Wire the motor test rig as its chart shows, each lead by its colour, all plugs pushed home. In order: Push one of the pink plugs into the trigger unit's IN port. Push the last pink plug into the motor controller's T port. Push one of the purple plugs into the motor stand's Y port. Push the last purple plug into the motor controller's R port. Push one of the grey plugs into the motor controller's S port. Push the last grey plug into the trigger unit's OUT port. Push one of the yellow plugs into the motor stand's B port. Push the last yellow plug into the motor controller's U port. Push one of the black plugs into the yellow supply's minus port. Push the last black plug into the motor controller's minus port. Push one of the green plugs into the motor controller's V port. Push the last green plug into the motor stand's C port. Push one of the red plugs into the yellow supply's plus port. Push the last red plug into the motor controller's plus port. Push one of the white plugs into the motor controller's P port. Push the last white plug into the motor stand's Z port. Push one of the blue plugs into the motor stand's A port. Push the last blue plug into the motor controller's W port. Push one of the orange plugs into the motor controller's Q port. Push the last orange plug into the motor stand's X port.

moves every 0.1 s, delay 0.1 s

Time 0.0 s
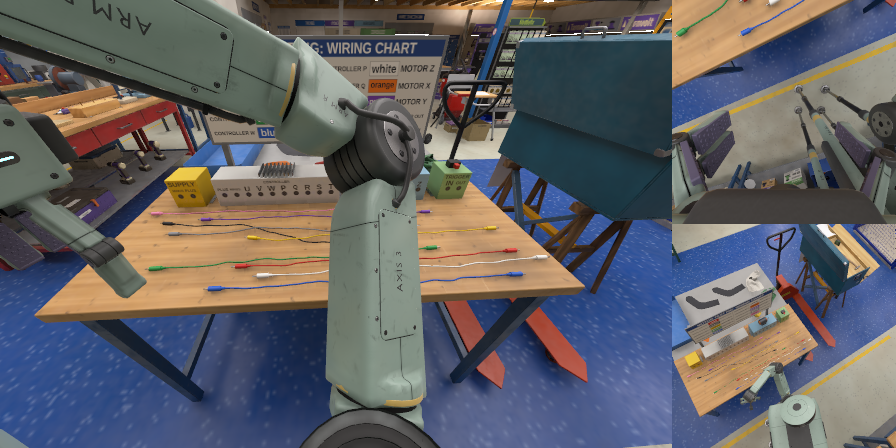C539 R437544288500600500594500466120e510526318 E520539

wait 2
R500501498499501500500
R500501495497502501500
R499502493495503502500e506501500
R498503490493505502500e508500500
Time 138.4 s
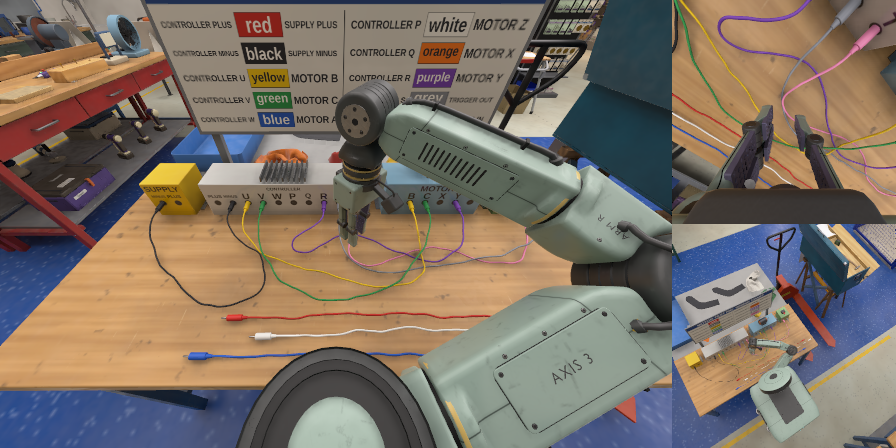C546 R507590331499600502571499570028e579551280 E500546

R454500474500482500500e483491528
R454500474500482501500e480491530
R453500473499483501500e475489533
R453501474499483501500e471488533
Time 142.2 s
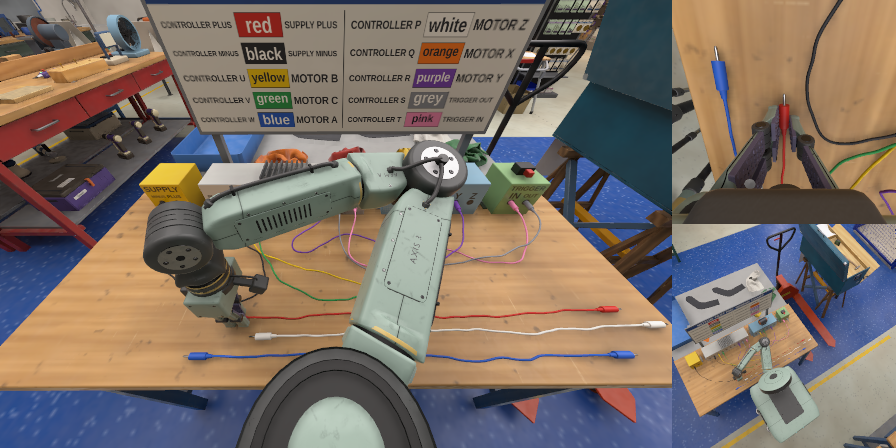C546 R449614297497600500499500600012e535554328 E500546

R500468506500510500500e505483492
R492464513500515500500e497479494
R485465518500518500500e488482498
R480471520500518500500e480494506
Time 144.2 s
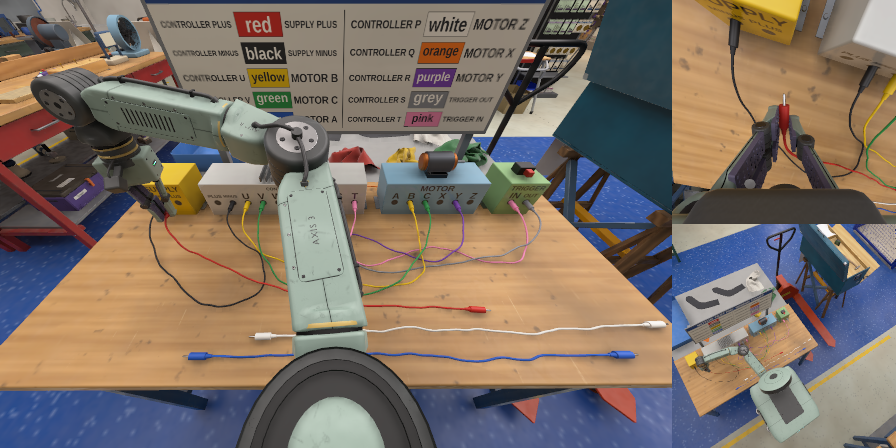C546 R395591351500600501597500523012e484546332 E500546

R474519525501517501500
R480526521501513500500
R489525514501507500500
R496520508501503501500
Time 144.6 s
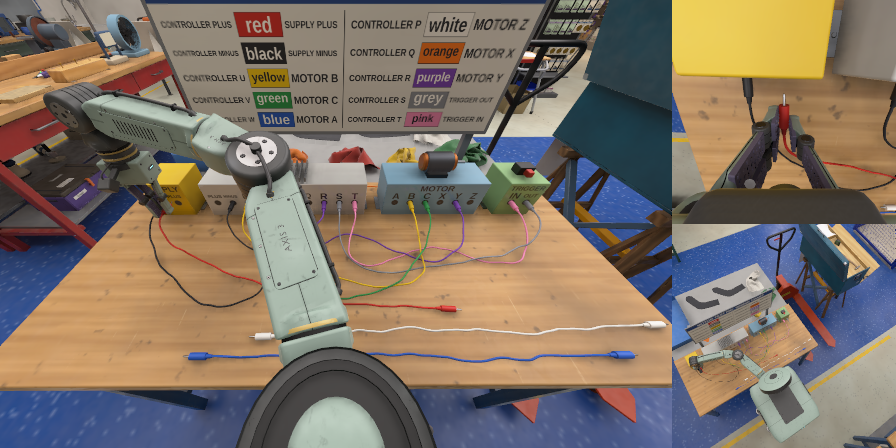C546 R385600361501600502600499501012e469551330 E500546

R500511504
hold
hold
hold
hold
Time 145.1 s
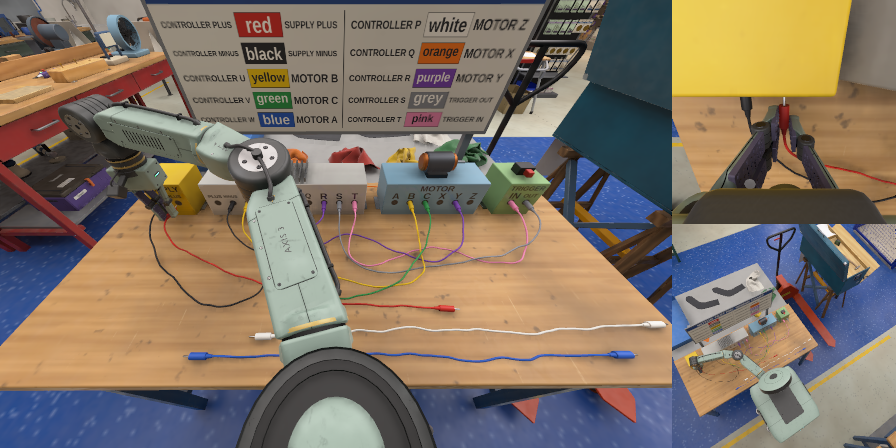C546 R385604363500600503600500499012e469554330 E500546

R499501504
R499501508500499500500
R500501509
R500500509
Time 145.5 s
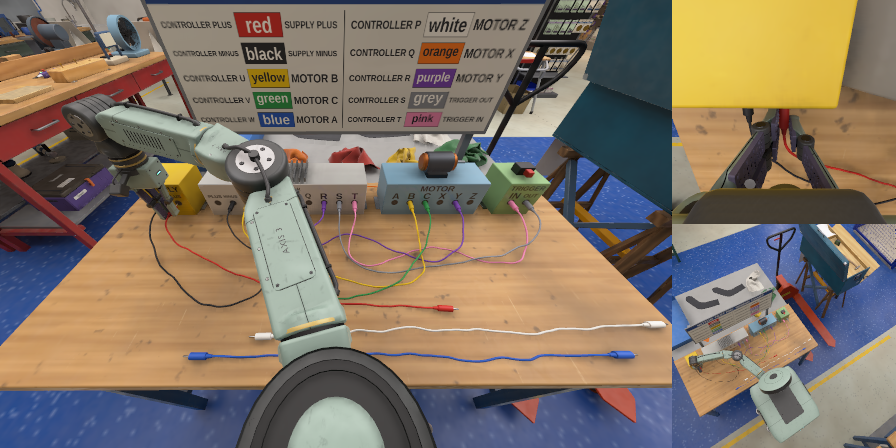C546 R384604365500600502600500501012e468555330 E500546

R500500510
R500501512e494499498
R500501512e493498498
R500501512
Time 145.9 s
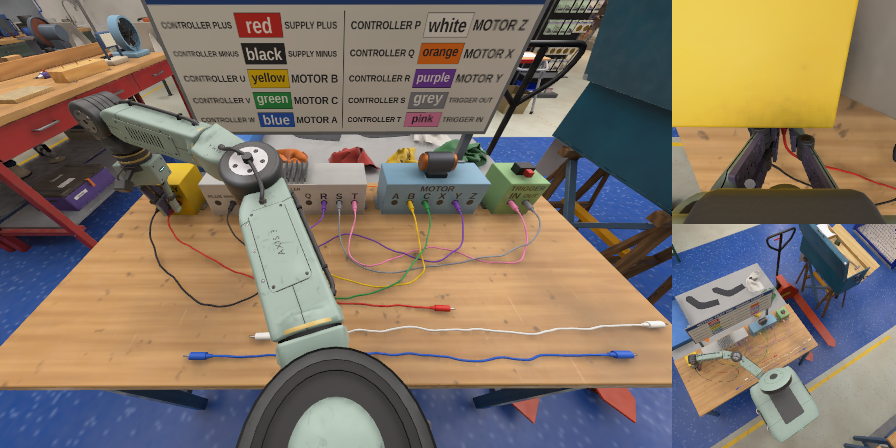C546 R384604368500600501600500500012e465555330 E500546

R500501511
hold
R500501503
R500501500
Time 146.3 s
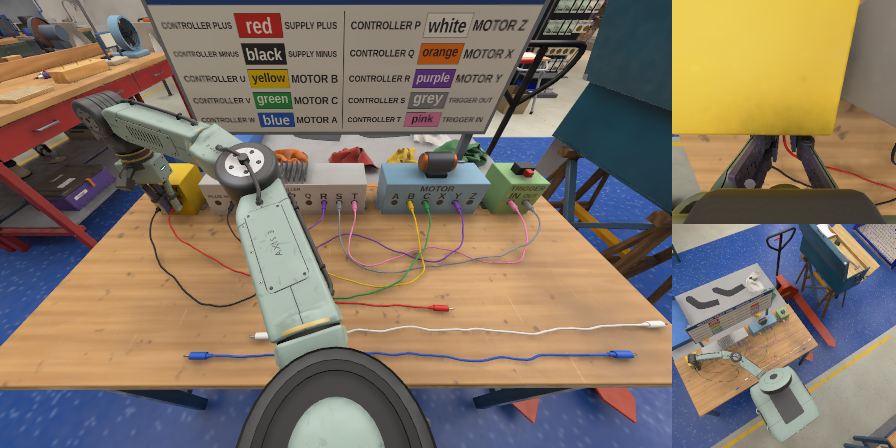C546 R384604369500600501600500500012e464555329 E500546

R500501499
hold
hold
R500500500500500500516
hold
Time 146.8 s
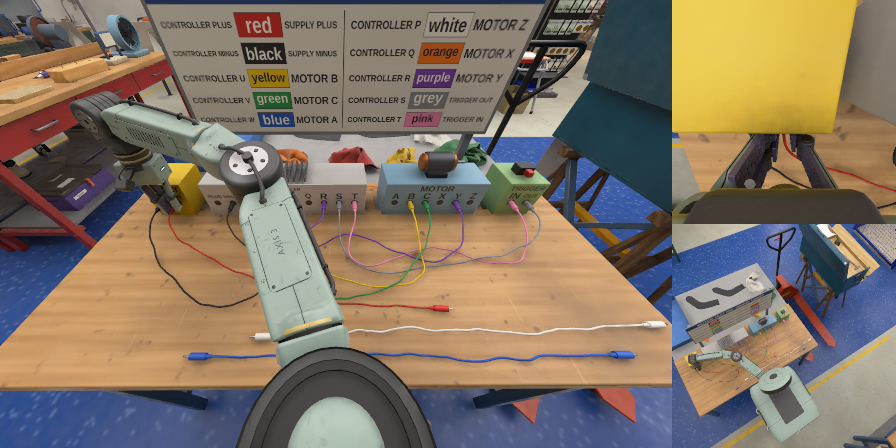C546 R384604369500600503600500500012e466555329 E500546

hold
hold
hold
hold
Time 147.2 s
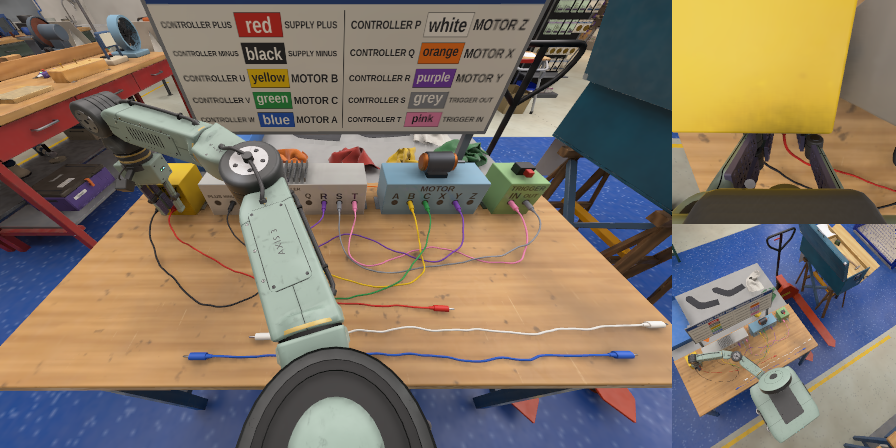C546 R384604369500600503600500500028e466555329 E500546

R500495498
R500485495
R506477490500502500500
R517474483500506499500
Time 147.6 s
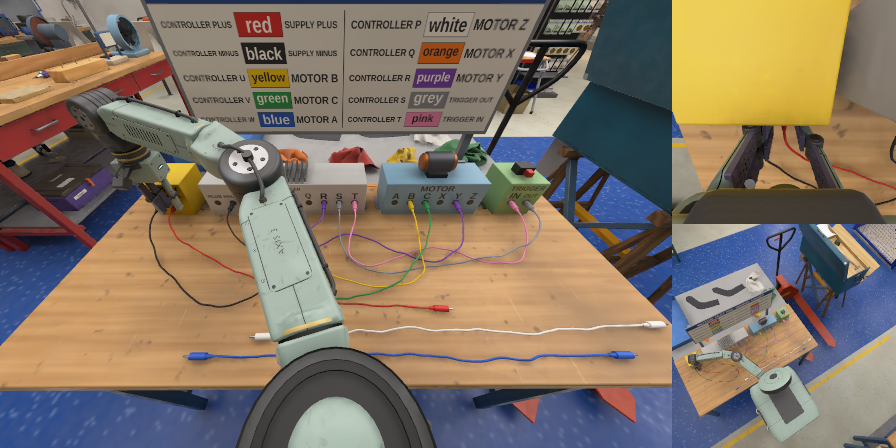C546 R384601368500600503600500500028e466554329 E500546

R530478480500509500500e537480506
R540485479499512500500e549480506
R547491481499514500500e554485505
R551496483499514500500e554489503
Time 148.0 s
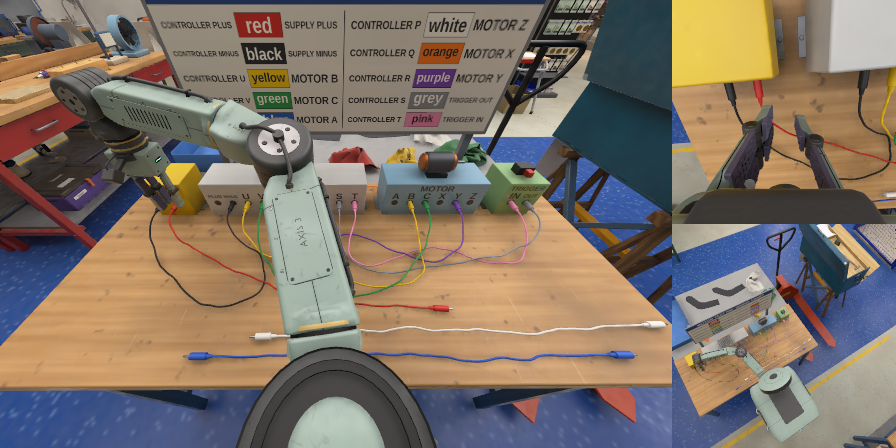C546 R396592360500600503599500488028e481546331 E500546

R552499486499513499500e553491499
R552500487498514499500e552500499
R552500488498514500500e551508499
R552500489499514500500
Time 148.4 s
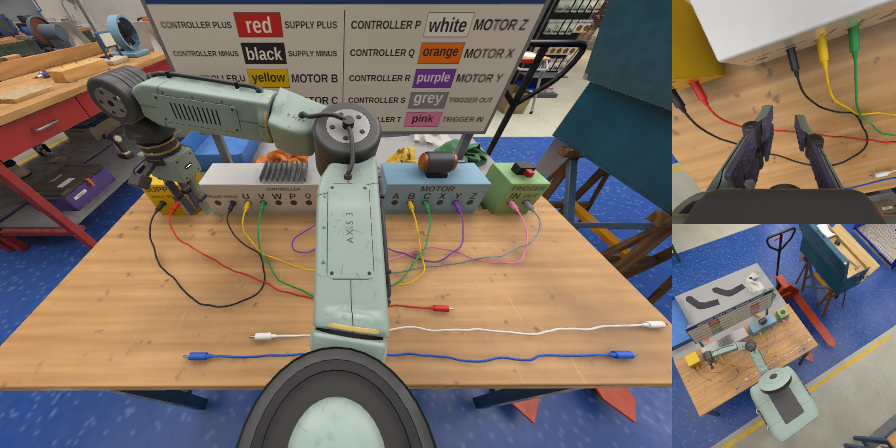C546 R418591353500600503595501468028e505542331 E500546

R551500489499513499500
R552500487499513499500
R552501486499514499500e549497480
R552501485499514500500e548497476
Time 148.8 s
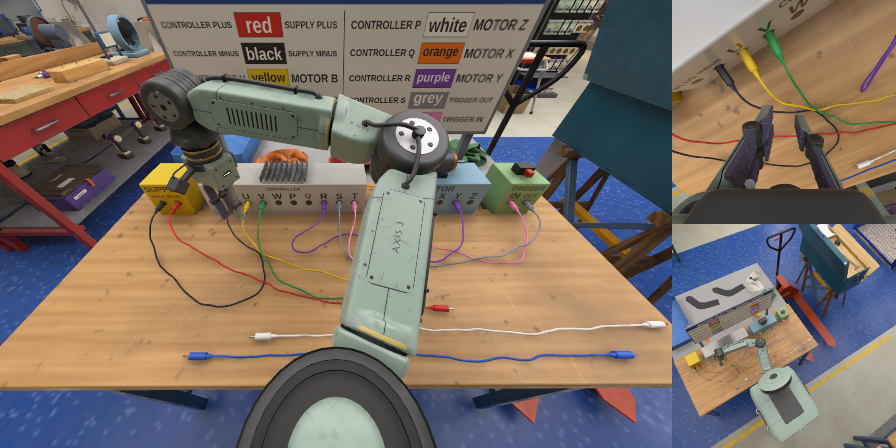C546 R441590348501600503586501450028e527543327 E500546

R551500484498513500500e546499474
R551500484498514499500
R550500483499514499500
R549500482499513500500
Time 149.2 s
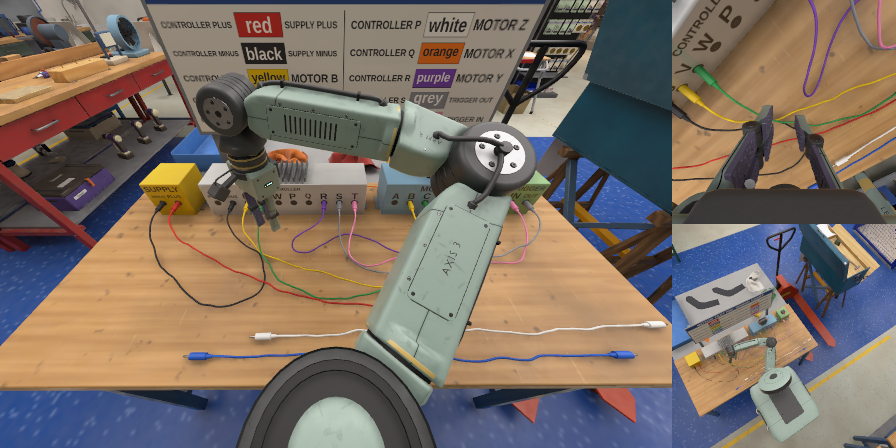C546 R463591341501600502574501432028e549543315 E500546

R550500480499514500500
R549500480499514499500e539504457
R549501479499514499500e535505454
R549501478499514500500e532502447
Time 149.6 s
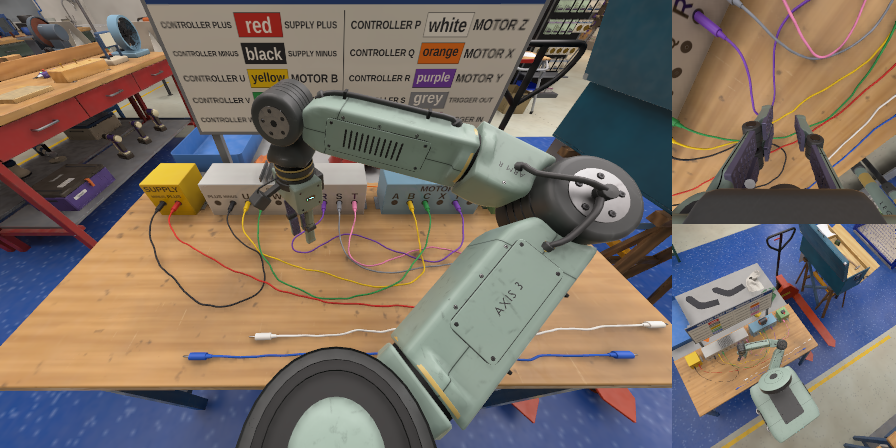C546 R485590332501600502559501419028e567545298 E500546

R548500477499513500500e529502444
R547499476499513500500e525508445
R548500476499513499500e522513445
R548500477499514499500e517512443
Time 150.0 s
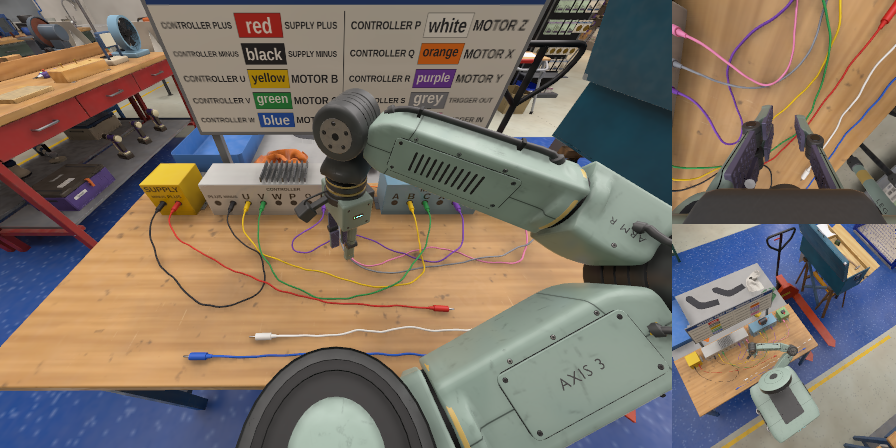C546 R506591322501600502541501409028e580548274 E500546

R548500476499514500500e510505436
R548501476499513500500e502496429
R548502476500513500500e496497430
R546505478500514499500e491497437
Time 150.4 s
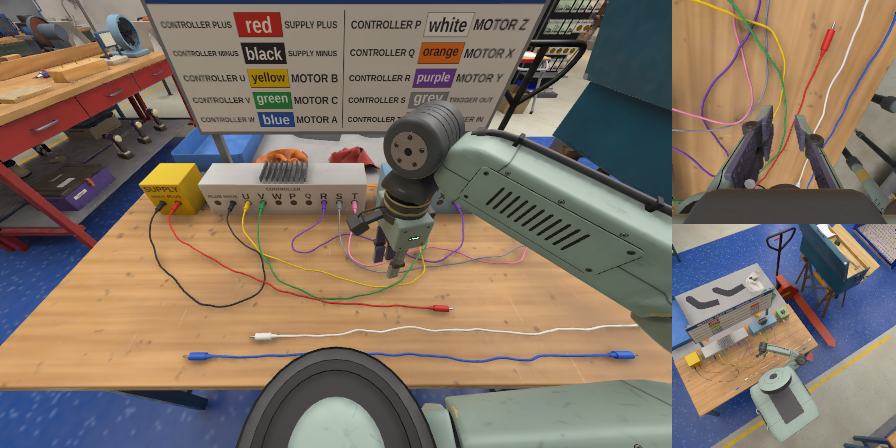C546 R527591311501600501521500402028e585551245 E500546

R544511480499514499500e490501446
R538516483499512500500e493511460
R529516488500509500500e496515472
R521514492500507499500
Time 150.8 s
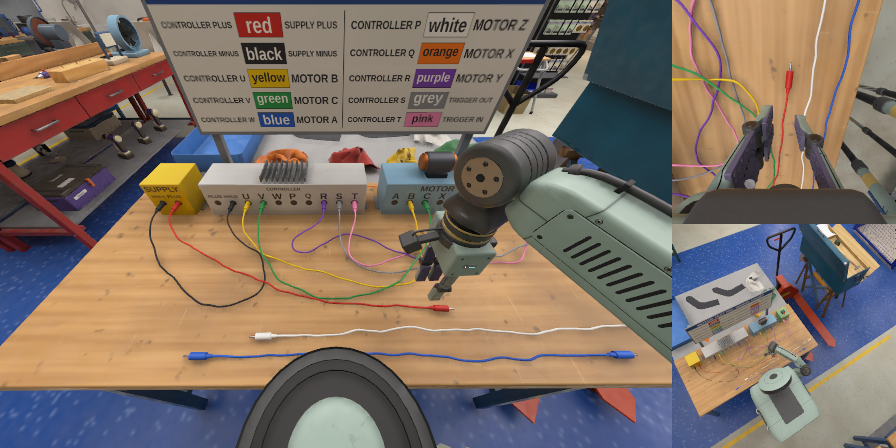C546 R545595302501600500502500400028e581553222 E500546

R512509496500504499500
R505503499
hold
hold
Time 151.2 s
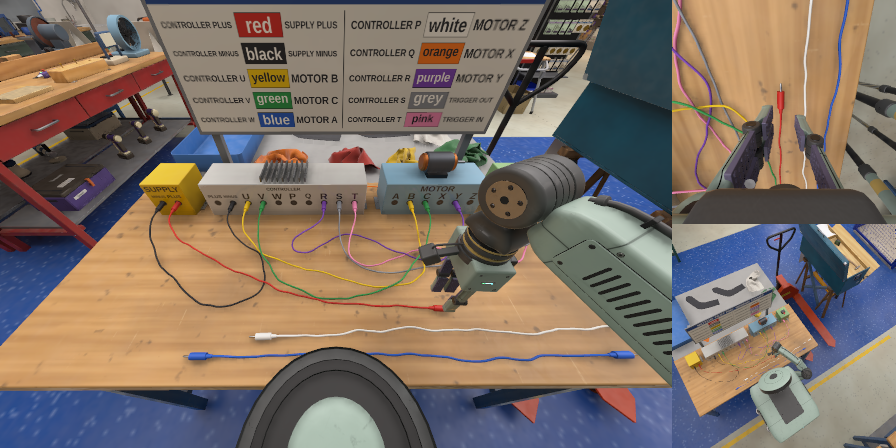C546 R552599300501600500495500400028e580557216 E500546

hold
R500508501
R501516503500500499496
R502522504500501499500
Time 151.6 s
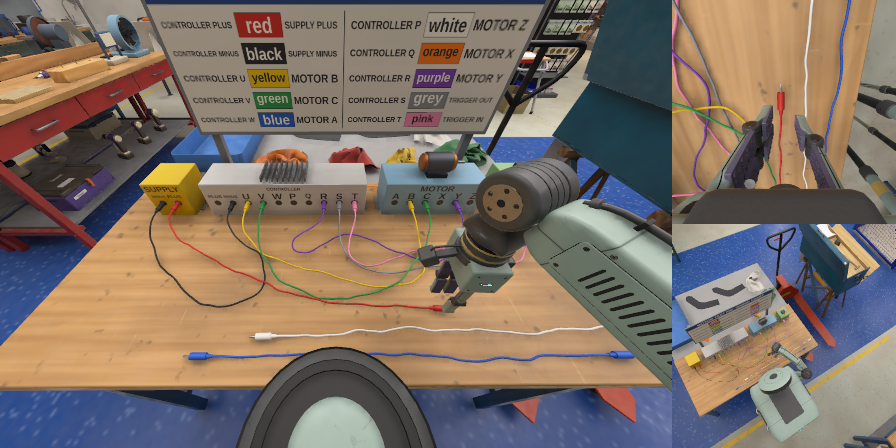C546 R552602300502600500495500400028e581557217 E500546

R502525503500501499500
R501522502
R500516501
R500513500
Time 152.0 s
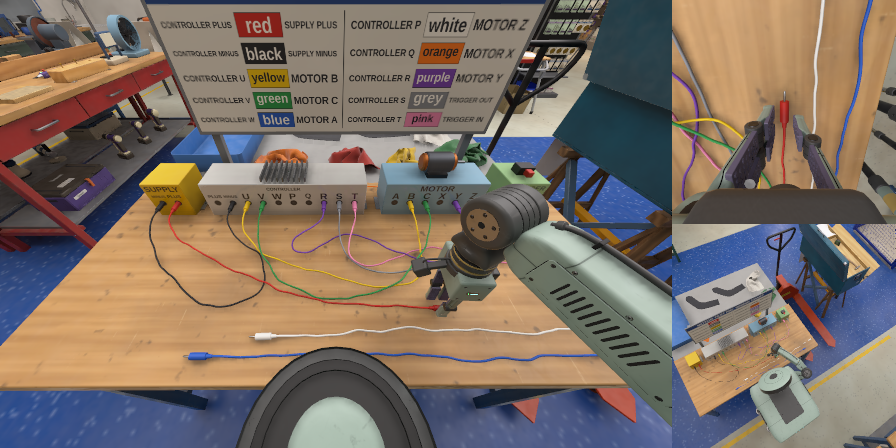C546 R553612302503600500494500400024e582561218 E500546

R500509500
R500504500
hold
R500500500500500500476
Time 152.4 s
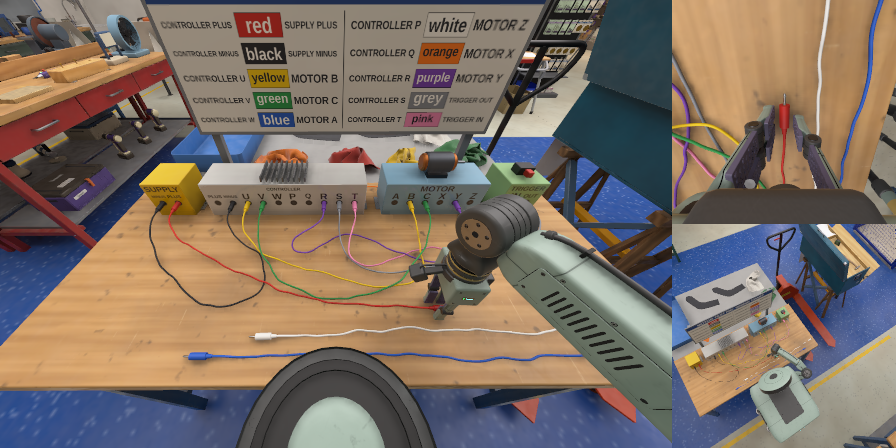C546 R553615302503600500494500400024e582564218 E500546

hold
hold
hold
hold
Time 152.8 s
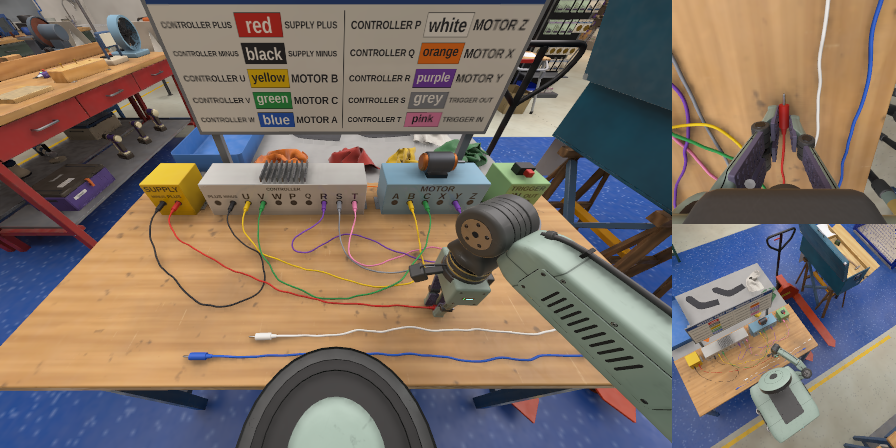C546 R553615302503600500494500400013e582564217 E500546

hold
hold
hold
R496490500500498500500e499492501
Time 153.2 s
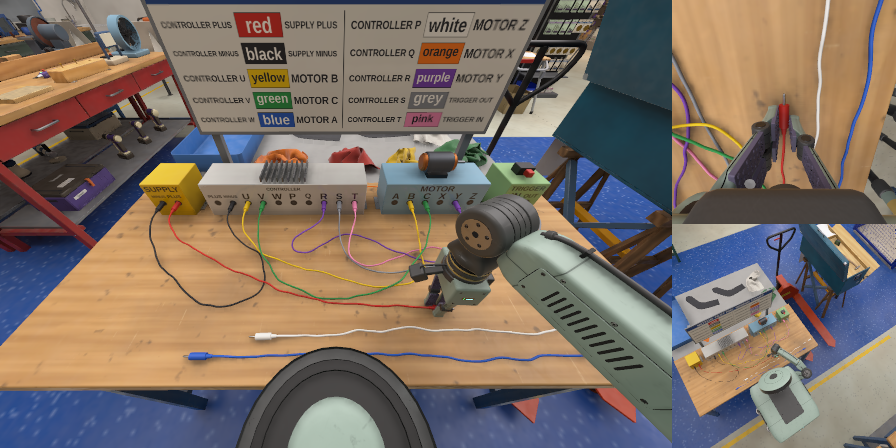C546 R553615302503600500494500400012e582564218 E500546

R492478501500495500500e498484505
R485468504499491500500e501481513
R478464507499489500500
R471464511500486500500
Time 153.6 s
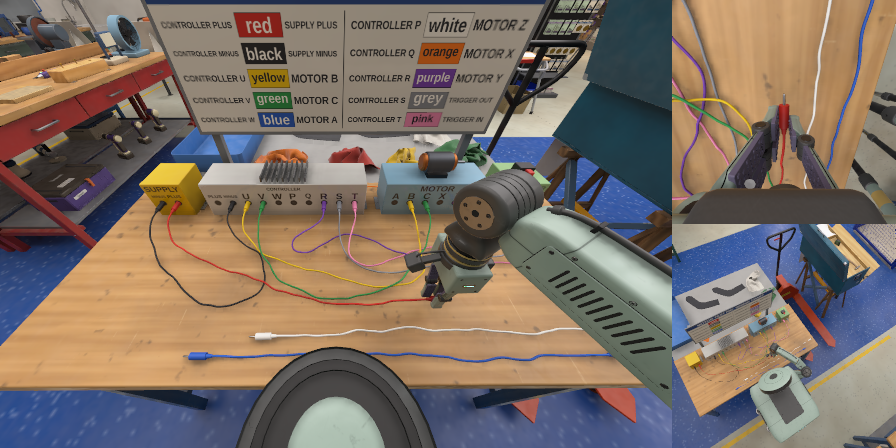C546 R548604303503600500504500400012e582558220 E500546

R464468515500484500500
R458478517499484500500
R453486519499484501500e499478549
R451494520500484501500e495479551
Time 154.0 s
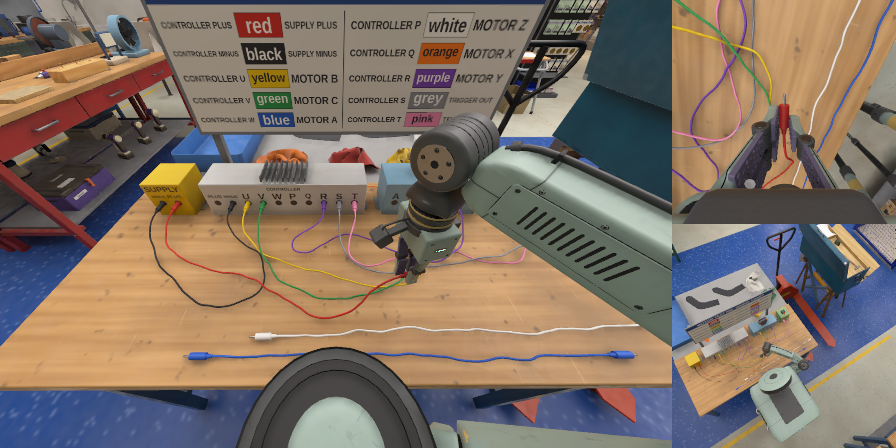C546 R531592309504600500527499404012e583548236 E500546

R450498520500485501500
R450500520501485501500e492494561
R450501520501485501500e490503566
R450501521500485501500
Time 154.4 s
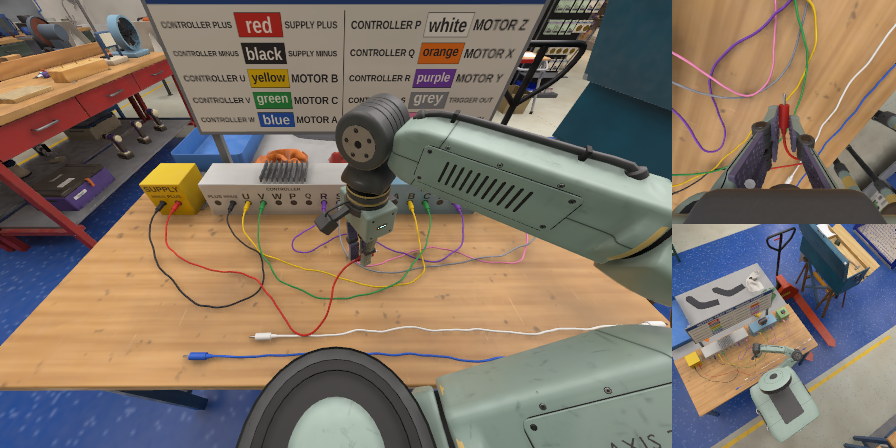C546 R509590318503600501549500413012e580541261 E500546

R451501520500485501500e478500561
R451500519501485501500e474507562
R451501520501485501500
R450501520500485501500
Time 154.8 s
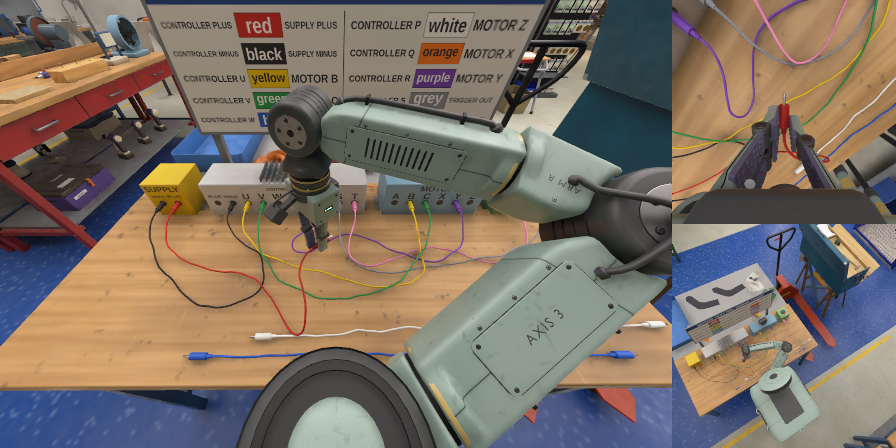C546 R487591327503600502568500426012e570541290 E500546

R451500520501485500500e461505549
R450500521501485500500e459513549
R450501521500485501500
R451500520500485501500
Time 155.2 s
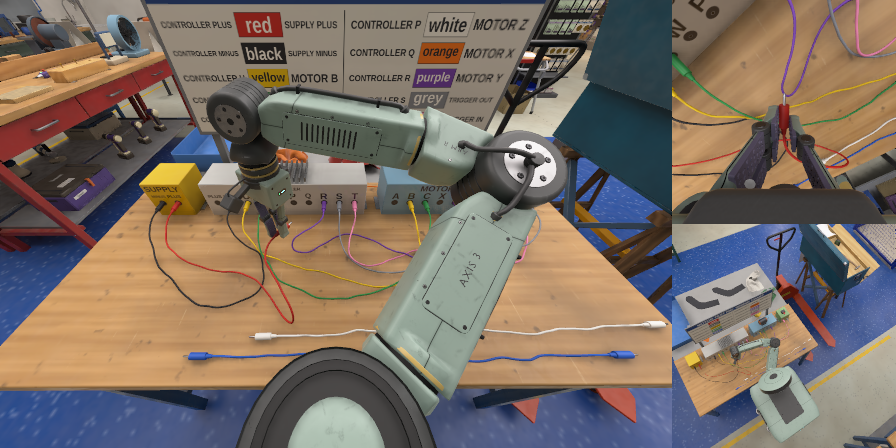C546 R465591336502600502583499444012e553543312 E500546

R450500520501484501500
R450501521501484500500
R452501520501485500500e454501520
R451501520501485501500e454500516
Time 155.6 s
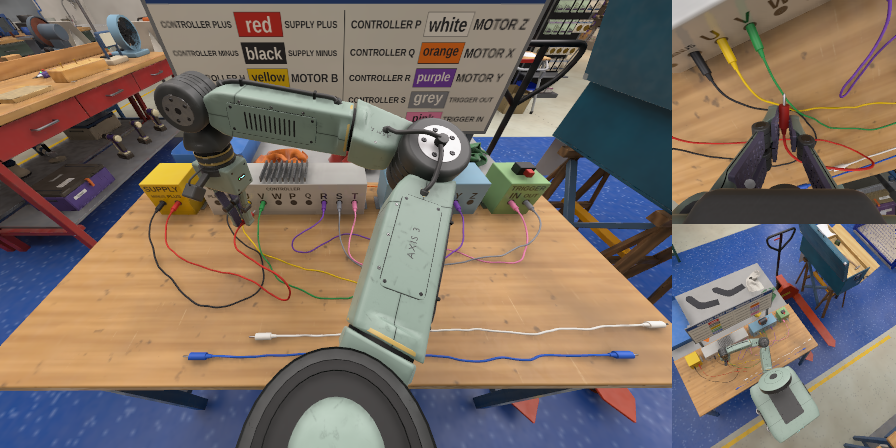C546 R443591345502600501594499465012e532545326 E500546

R451502521501485501500
R453506523501485501500
R455511525501485501500
R465520524501487501500
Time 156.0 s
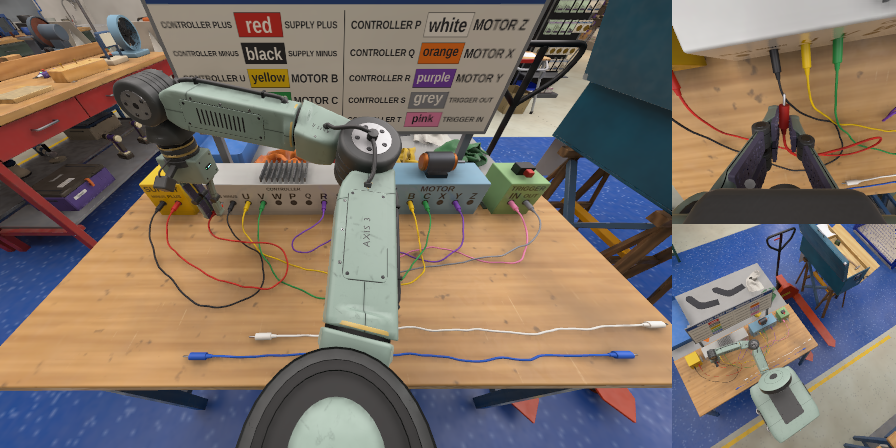C546 R422592354501600502599499488012e510547333 E500546

R478526521501490501500e480513505
R489525516501494501500
R498519509
R501511504
